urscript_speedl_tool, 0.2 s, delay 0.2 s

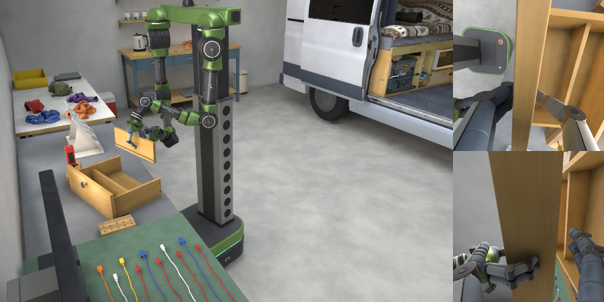R -494 799 1822, -69 -2 -72, -1 100 -1, 126, tips 0 -73 146, 12 72 147, -12 72 147. L -481 801 1748, -1 100 -1, -69 -2 -73, 8, tips 0 11 143, 12 -13 146, -12 -14 146. Base. Camera 1045, 0 43 90, 100 1 0

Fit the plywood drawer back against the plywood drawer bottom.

speedl(in_tool([0.001, 0.002, -0.012, 0.00, 0.00, 0.00]), a=5) # right
rq_move(0) # right
set_thumb([0.000, 0.000, 0.000]) # right
set_index([0.000, 0.000, 0.000]) # right
set_middle([0.000, 0.000, 0.000]) # right
speedl(in_tool([0.000, 0.000, 0.000, 0.00, 0.00, 0.00]), a=5) # left
rq_move(255) # left
set_thumb([0.000, 0.000, 0.000]) # left
set_index([0.000, 0.005, 0.000]) # left
set_middle([0.000, 0.000, 0.000]) # left
set_base([0.000, 0.000, 0.00])
